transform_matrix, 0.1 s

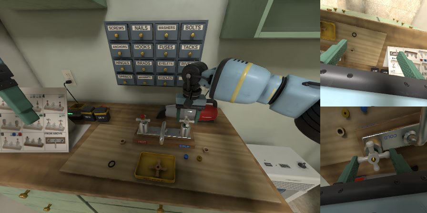R 573 -61 144, 0 0 -100, 1 100 0, 67. L 321 345 323, 0 0 -100, 0 100 0, 110. Base. Head 7 32. Camera 189 11 452, 84 11 -54, 12 -99 0
right matrix: -1.000 0.005 -0.001 0.573 0.005 1.000 -0.001 -0.061 0.001 -0.001 -1.000 0.144; gripper: 0.067
left matrix: -1.000 -0.002 0.001 0.321 -0.002 1.000 0.000 0.345 -0.001 0.000 -1.000 0.323; gripper: 0.110
base: 0.000 0.000 0.000
head: 0.125 0.567

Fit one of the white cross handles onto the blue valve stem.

right matrix: -1.000 0.005 0.000 0.573 0.005 1.000 -0.001 -0.061 0.000 -0.001 -1.000 0.139; gripper: 0.059
left matrix: -1.000 -0.002 0.001 0.321 -0.002 1.000 -0.001 0.345 -0.001 -0.001 -1.000 0.323
